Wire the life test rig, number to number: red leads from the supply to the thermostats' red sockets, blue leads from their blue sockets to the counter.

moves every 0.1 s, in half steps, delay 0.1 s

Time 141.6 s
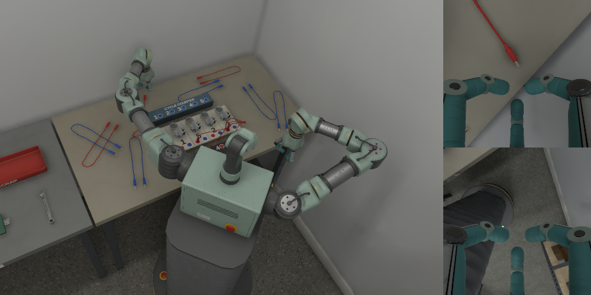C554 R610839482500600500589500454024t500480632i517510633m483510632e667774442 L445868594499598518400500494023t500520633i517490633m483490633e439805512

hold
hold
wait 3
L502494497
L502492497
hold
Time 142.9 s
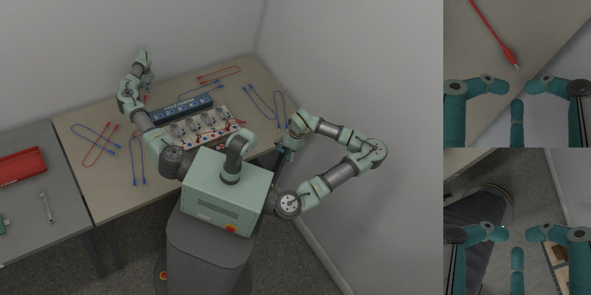C554 R610839482500600500589500454024t500480632i517510633m483510632e667774442 L445871593498598519400500494023t500520633i517490633m483490633e440806512

L501560454
L501560466500502500500
L503550479
L503536490
L502524497t500495500i496502500m504502500
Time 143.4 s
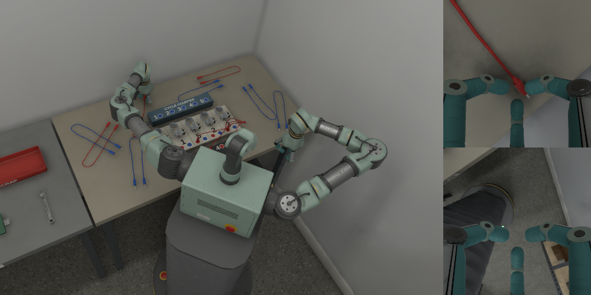C554 R610839482500600500589500454024t500480632i517510633m483510632e667774442 L445883587499598519400500496023t500520633i517490633m483490633e434812507

L501512498i496503500m504503500
Lt500495500i496503500m505503500
Lt500496500i496502501m505503500
Lt500500499i499501500m502501499
Lt500498497i497502497m504503496
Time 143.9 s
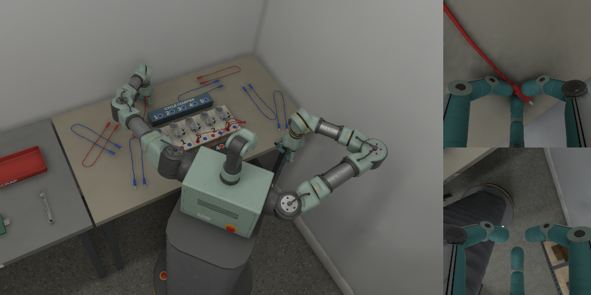C554 R610839482500600500589500454024t500480632i517510633m483510632e667774442 L445885587499598519400500496013t500515633i512493632m488492634e434813507

Lt500494496i493505495m508506494
Lt500492496i492505495m508506494
Lt500493497
Lt500494497i497503498m504505496
Lt500495498i499503499m502504498
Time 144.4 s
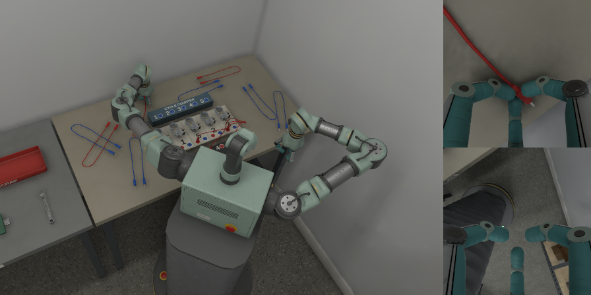C554 R610839482500600500589500454024t500480632i517510633m483510632e667774442 L445885587499598519400500496007t500514632i508493630m493492631e434813507

hold
hold
hold
hold
L502488497
L502474497
